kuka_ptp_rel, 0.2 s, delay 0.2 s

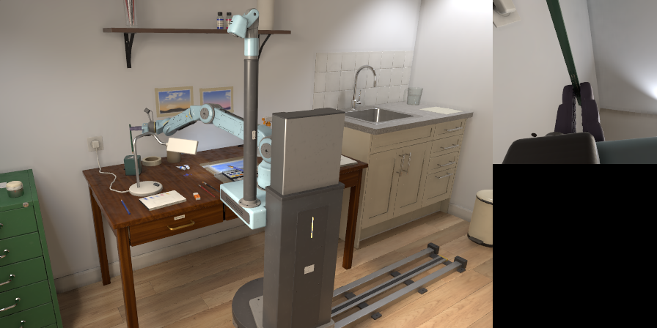R joints -21 71 11 46 85 61 40, 747 477 255, 24 97 0, -97 24 1, 7. Torso joints 510. Base. Camera -1258 807 731, 84 -43 -33, -45 -89 1

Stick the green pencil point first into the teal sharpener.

PTP_REL {A1 -0.01, A2 1.05, A3 0.18, A4 -0.57, A5 0.04, A6 0.12, A7 -0.59}
GRIP(0.0)
